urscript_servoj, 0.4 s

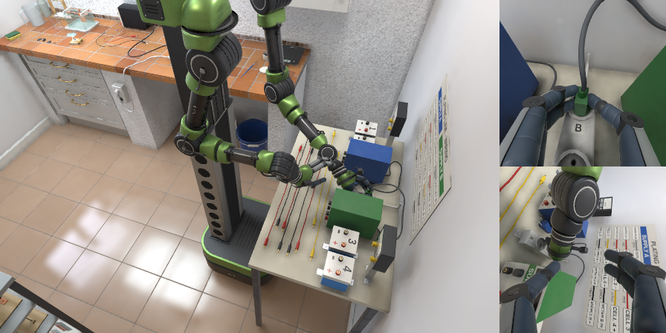R joints 1 -28 123 24 -71 -53, 415 -86 231, 66 70 -29, 15 25 96, 64, tips 0 -42 146, 12 40 147, -12 40 147. L joints -29 3 67 52 -10 55, 591 1 67, 83 12 -55, 12 -99 -4, 9, tips 0 12 144, 12 -14 146, -12 -14 145. Torso joints 836. Base. Camera 480 -906 1180, -28 59 -76, 92 38 -4
servoj([0.0154, -0.4854, 2.1456, 0.4113, -1.2462, -0.9166]) # right
rq_move(125) # right
set_thumb([0.000, -0.042, 0.146]) # right
set_index([0.012, 0.040, 0.147]) # right
set_middle([-0.012, 0.040, 0.147]) # right
servoj([-0.5026, 0.0518, 1.1618, 0.9096, -0.1763, 0.9677]) # left
rq_move(236) # left
set_thumb([0.000, 0.012, 0.144]) # left
set_index([0.012, -0.014, 0.146]) # left
set_middle([-0.012, -0.014, 0.145]) # left
set_torso([0.836])
set_base([0.000, 0.000, 0.0000])

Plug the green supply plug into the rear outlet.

servoj([0.0149, -0.4814, 2.1470, 0.4102, -1.2520, -0.9133]) # right
rq_move(124) # right
servoj([-0.4977, 0.0472, 1.1684, 0.8758, -0.1953, 1.0131]) # left
rq_move(255) # left
set_thumb([0.000, -0.013, 0.130]) # left
set_index([0.012, 0.007, 0.137]) # left
set_middle([-0.012, 0.007, 0.137]) # left
set_torso([0.835])
